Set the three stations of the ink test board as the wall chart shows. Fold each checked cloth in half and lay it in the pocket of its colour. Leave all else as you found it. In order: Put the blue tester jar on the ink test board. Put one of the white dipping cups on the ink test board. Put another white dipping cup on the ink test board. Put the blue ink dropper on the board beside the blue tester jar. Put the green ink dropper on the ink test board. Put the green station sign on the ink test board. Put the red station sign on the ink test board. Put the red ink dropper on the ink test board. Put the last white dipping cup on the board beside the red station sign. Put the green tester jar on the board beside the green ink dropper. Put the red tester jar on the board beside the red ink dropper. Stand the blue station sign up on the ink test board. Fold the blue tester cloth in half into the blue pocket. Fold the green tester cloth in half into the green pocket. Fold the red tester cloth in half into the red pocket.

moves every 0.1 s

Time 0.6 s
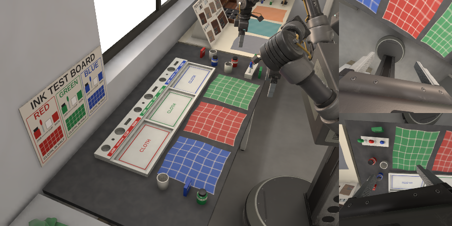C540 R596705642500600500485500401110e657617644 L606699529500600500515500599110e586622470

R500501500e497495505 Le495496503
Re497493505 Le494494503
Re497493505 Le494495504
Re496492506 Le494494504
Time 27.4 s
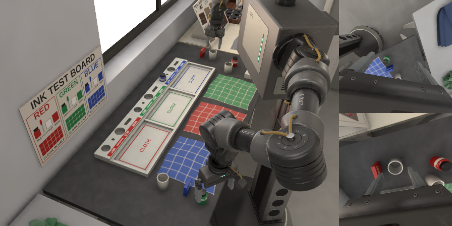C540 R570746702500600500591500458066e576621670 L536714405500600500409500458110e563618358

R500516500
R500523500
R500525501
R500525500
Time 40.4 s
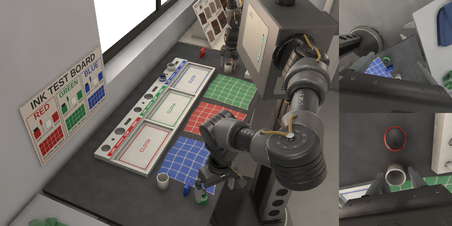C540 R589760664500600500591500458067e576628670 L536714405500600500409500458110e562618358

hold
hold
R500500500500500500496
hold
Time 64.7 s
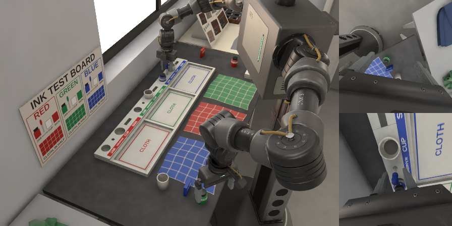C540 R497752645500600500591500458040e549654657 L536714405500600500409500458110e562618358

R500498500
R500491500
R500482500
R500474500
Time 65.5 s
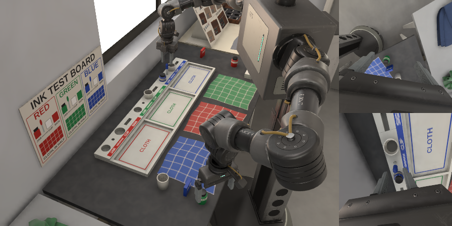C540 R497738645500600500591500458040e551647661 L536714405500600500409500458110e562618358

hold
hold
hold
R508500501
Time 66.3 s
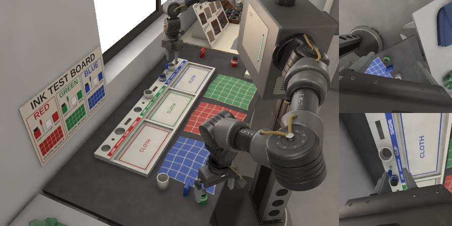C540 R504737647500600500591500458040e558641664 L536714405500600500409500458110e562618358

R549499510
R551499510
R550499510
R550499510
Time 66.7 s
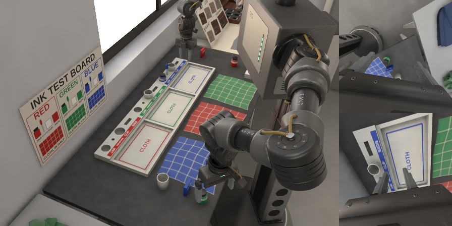C540 R525736651500600500591500458040e568627669 L536714405500600500409500458110e562618358

R550499510
R550499510
R550498511
R551498511
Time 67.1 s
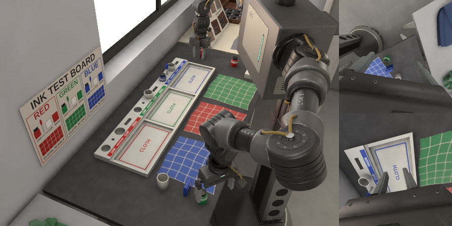C540 R545736655500600500591500458040e573613669 L536714405500600500409500458110e562618358

R551499511
R551499510
R550499511e507487498
R551499511e508490499
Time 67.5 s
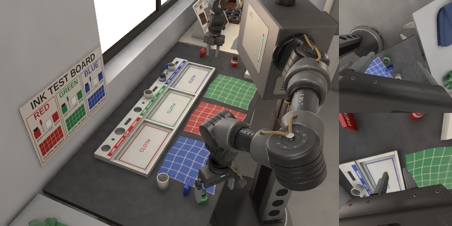C540 R565736659500600500591500458040e576605669 L536714405500600500409500458110e562618358

R550499510
R551499511
R551499511
R550499510
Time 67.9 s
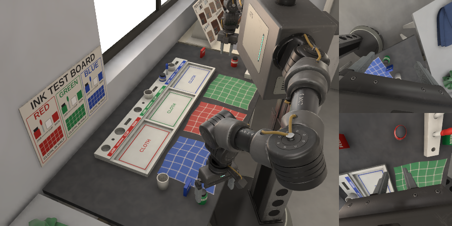C540 R585735663500600500591500458040e578603669 L536714405500600500409500458110e562618358

R550499510
R551500510
R551500510
R551499511
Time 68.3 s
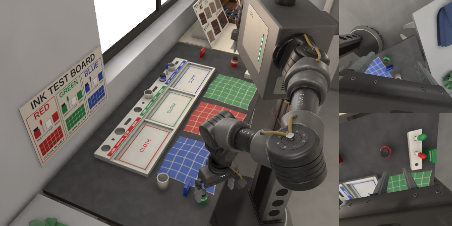C540 R605735667500600500591500458040e578609669 L536714405500600500409500458110e562617358

R549500510
R545501509
R539502508
R531502507
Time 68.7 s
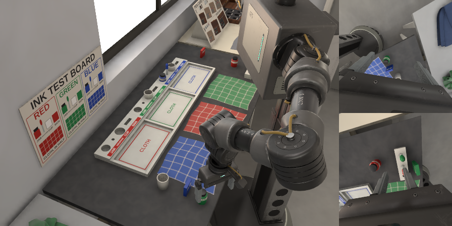C540 R623735670500600500591500458040e580621670 L536714405500600500409500458110e562617358

R523503505
R515504503
R509504501
R504503500
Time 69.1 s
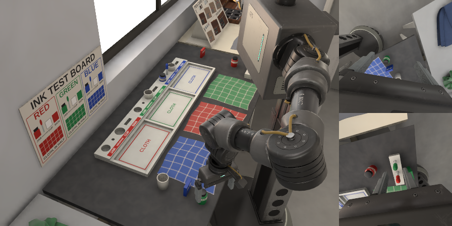C540 R630737672500600500591500458040e582629670 L536714405500600500409500458110e562617358

R501502500
hold
hold
hold
R499506501
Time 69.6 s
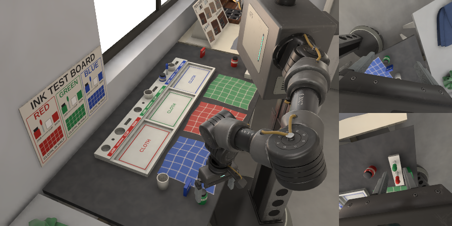C540 R630737672500600500591500458040e582630670 L536714405500600500409500458110e562617358

R499512501
R499518501
R500521500
R500523500e506513498
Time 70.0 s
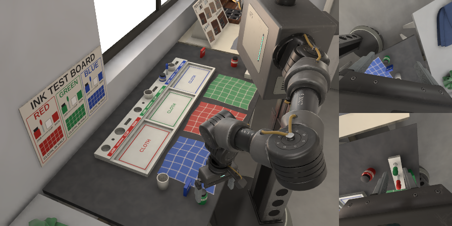C540 R630744672500600500591500458040e583635669 L536714405500600500409500458110e562617358

R501523500e507512498
R501519501e506510498
R500516499e504510498
R500509500
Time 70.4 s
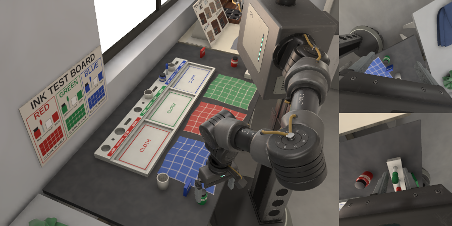C540 R630751672500600500591500458040e585639669 L536714405500600500409500458110e562617358

hold
hold
R500500499500500500497
hold
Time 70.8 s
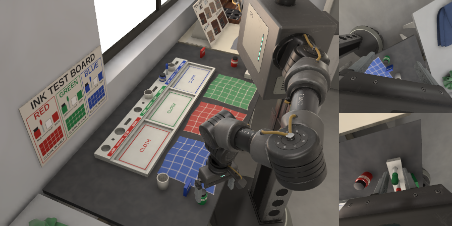C540 R630752672500600500591500458037e586640668 L536714405500600500409500458110e562617358

R500500500500500500497
hold
R500500500500500500497
hold
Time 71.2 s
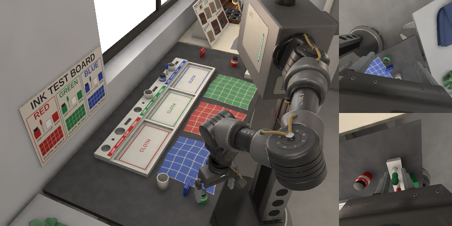C540 R630752672500600500591500458032e586640668 L536714405500600500409500458110e562617358

R500500500500500500497
hold
R500500500500500500497
hold
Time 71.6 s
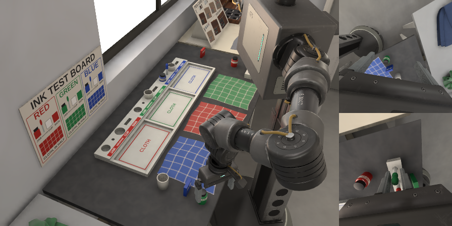C540 R630752672500600500591500458026e586640668 L536714405500600500409500458110e562617358

R500500500500500500497
hold
R500500500500500500497
hold
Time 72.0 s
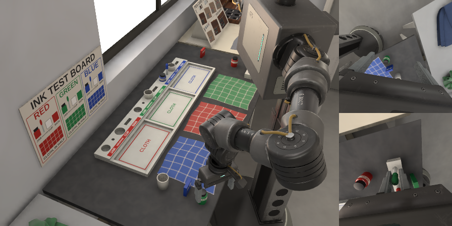C540 R630752672500600500591500458020e586640668 L536714405500600500409500458110e562617358

R500500500500500500497
hold
R500500500500500500497
hold
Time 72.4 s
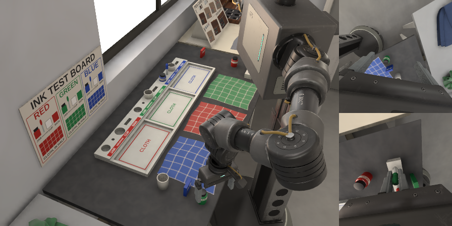C540 R630752672500600500591500458015e586640668 L536714405500600500409500458110e562617358

R500499500500500500497
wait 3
R500492500
R500483500
R500470500
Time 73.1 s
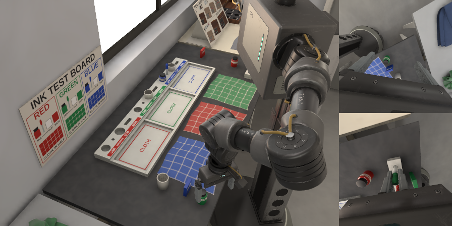C540 R630748672500600500591500458015e585638669 L536714405500600500409500458110e562617358

R497463499
R486461498
R473466496
R459479494
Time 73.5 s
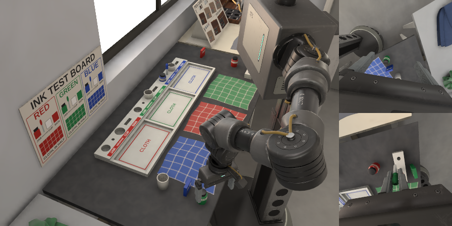C540 R623734671500600500591500458015e580623670 L536714405500600500409500458110e562617358

R451490493
R447498492
R447499492
R448500489
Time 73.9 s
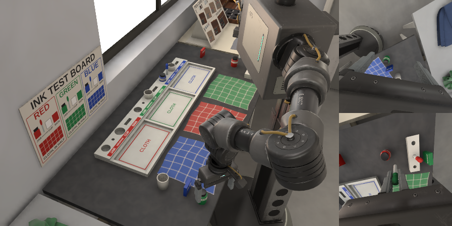C540 R603733668500600500591500458015e574609669 L536714405500600500409500458110e562617358

R448500486
R450500482
R451500480
R452500478
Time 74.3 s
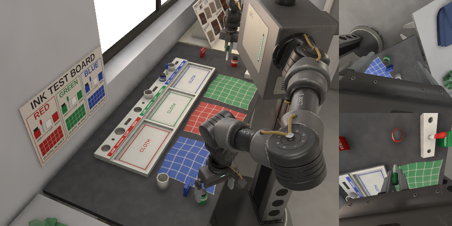C540 R583733661500600500591500458015e572602668 L536714405500600500409500458110e562617358

R452500476
R454500474
R455500473
R456500470
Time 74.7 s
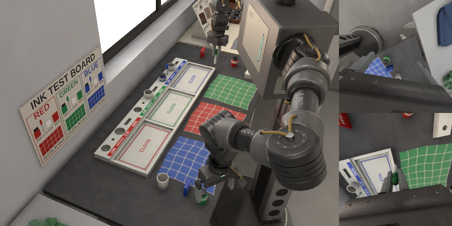C540 R564733651500600500591500458015e571602668 L536714405500600500409500458110e562617358

R456500469
R457500469
R457500468
R458501469
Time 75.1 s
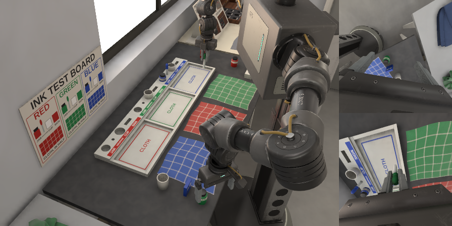C540 R547733639500600500591500458015e570611669 L536714405500600500409500458110e562617358

R458501468
R458500468
R458500469
R458500469
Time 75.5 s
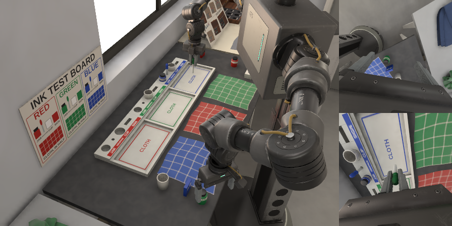C540 R531733626500600499591500458015e568633668 L536714405500600500409500458110e562617358

R457501468e467557480
R458501468e457540477
R457500468e450523476
R457500467e447511475
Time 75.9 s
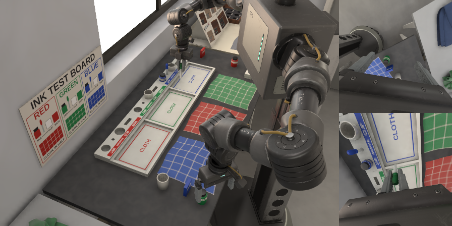C540 R514733614500600500591500458015e553650660 L536714405500600500409500458110e562617358

R457500468e447502474
R458500469e450499473
R458499468e452496471
R458499467e454494469
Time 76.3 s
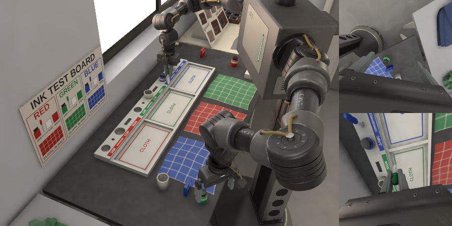C540 R497733601500600500591500458015e533651650 L536714405500600500409500458110e562618358

R457499467e455489467
R457500468e457485466
R457500468500500500500e458482463
R457501468e460481460
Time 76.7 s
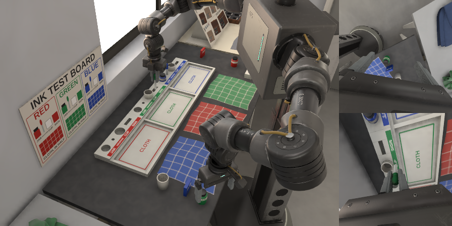C540 R480733589501600500591499458015e515645636 L536714405500600500409500458110e562617358

R459502469e465486459
R464507473e473495462
R471513478
R483519488
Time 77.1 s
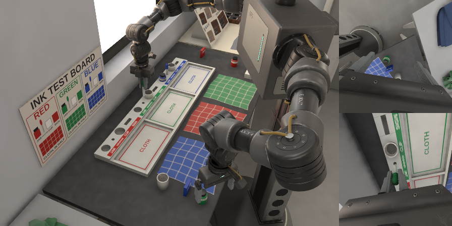C540 R467736580501600500591499458015e503643621 L536714405500600500409500458110e562617358

R493520495
R500516500
R501510501
R501505500
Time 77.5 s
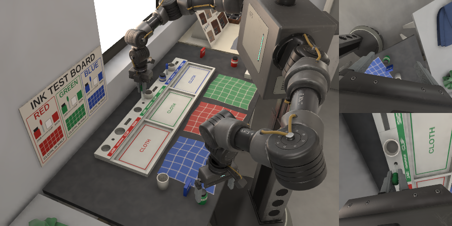C540 R466742579501600500591499458015e503646618 L536714405500600500409500458110e562617358

hold
hold
R500500500
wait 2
R500501500
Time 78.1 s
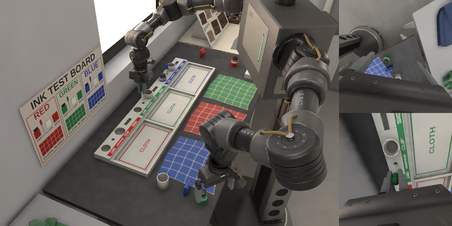C540 R466743578500600500591500458015e503647618 L536714405500600500409500458110e562617358

R500502500
R501503500
R501503500
R501504500
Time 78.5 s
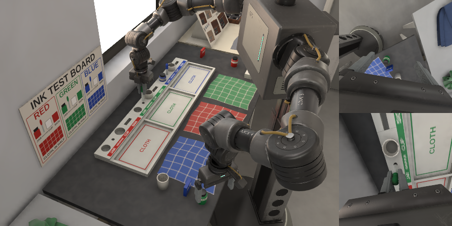C540 R466744578501600500591499458015e503648617 L536714405500600500409500458110e562617358

R500505500
R500506500
R500505500
R500505500
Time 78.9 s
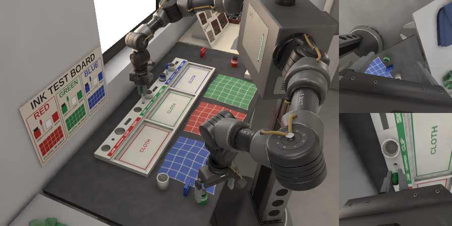C540 R466746578500600500591500458015e503649617 L536714405500600500409500458110e562617358

R500506500
R500506500
R500506500
R500505500
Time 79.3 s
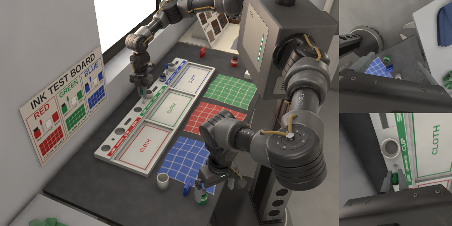C540 R466748578501600500591499458015e503650616 L536714405500600500409500458110e562617358

R500505500
R500505500
R500506500
R500506500
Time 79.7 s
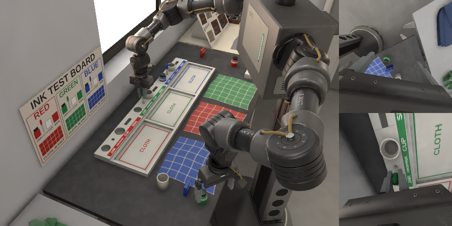C540 R466751578500600500591500458015e503651615 L536714405500600500409500458110e562617358

R500506500
R501505500
R501505500
R500504500
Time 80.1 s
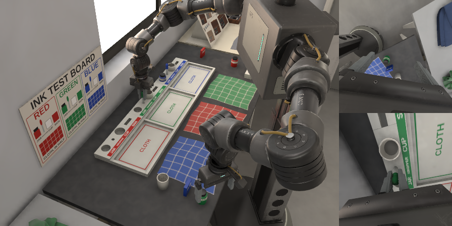C540 R466752578500600500591500458015e503653615 L536714405500600500409500458110e562617358

R500500500
hold
hold
hold
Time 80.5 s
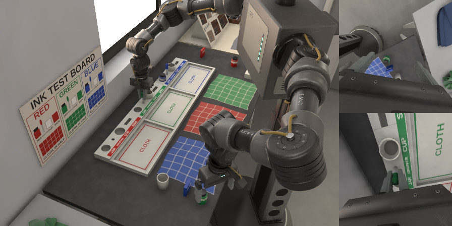C540 R466752578501600500591499458015e503653615 L536714405500600500409500458110e562617358

hold
hold
R500500500500500500525
hold
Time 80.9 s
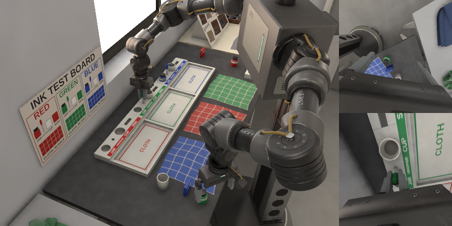C540 R466752578500600500591500458015e503653615 L536714405500600500409500458110e562617358

hold
hold
hold
hold
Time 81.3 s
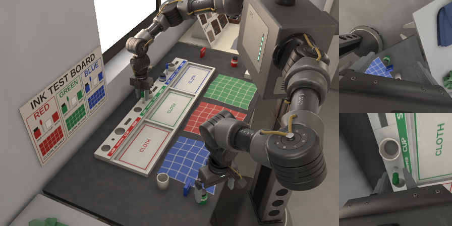C540 R466752578501600500591500458040e503653615 L536714405500600500409500458110e562617358

R500495500
R500487500
R500478500
R501471500
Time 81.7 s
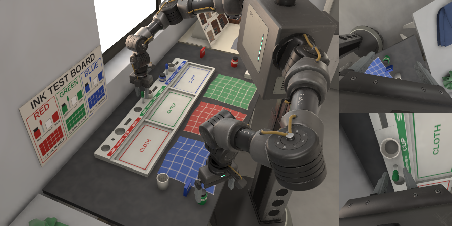C540 R466748578500600500591500458040e503650616 L536714405500600500409500458110e562617358

R500469501
R500473500
R500481500
hold
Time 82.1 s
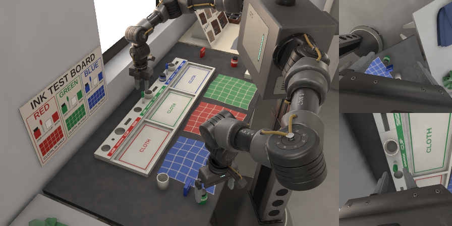C540 R466738578500600500591500458040e503645619 L536714405500600500409500458110e562617358

hold
R500500500
hold
R501500501
R507500503
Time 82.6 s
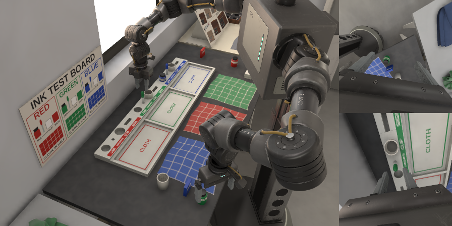C540 R466737578500600500591500458040e503644619 L536714405500600500409500458110e562617358

R516500507
R527499512
R535499516
R542500519
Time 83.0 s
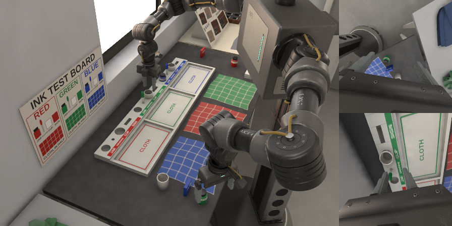C540 R477737583500600500591500458040e508645627 L536714405500600500409500458110e562617358

R546500520e524497533
R548500521
R548500521500499500500
R549501522
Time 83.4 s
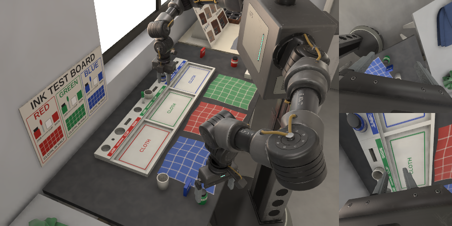C540 R496737591500600500591500459040e518644640 L536714405500600500409500458110e562617358

R549500522500498499500
R549500521
R548500521
R549500521500499500500
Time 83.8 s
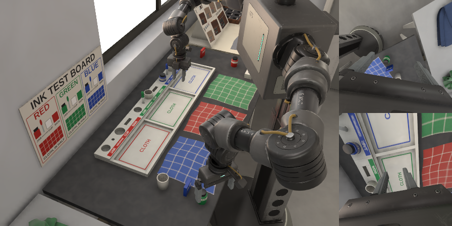C540 R515737600500600500592500460040e530643651 L536714405500600500409500458110e562617358

R549500521
R549499521500498500500
R548500521
R548500522
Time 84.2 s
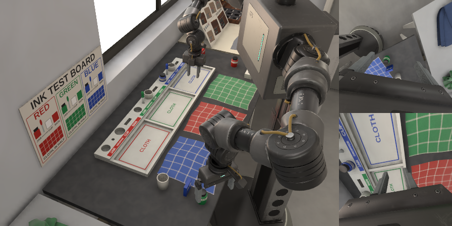C540 R534737608500600500593500462040e545641660 L536714405500600500409500458110e562617358

R548500521500499500497
R548499521
R548500520499499500500
R549500520499499500500
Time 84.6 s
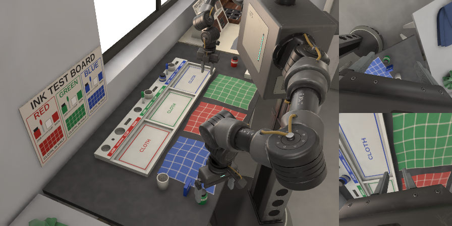C540 R553737616500600500593500463037e562634667 L536714405500600500409500458110e562617358

R550500519500498500500
R550500518
R550500518500499500500e534472505 Le500500499
R550500517499499500500e531474504
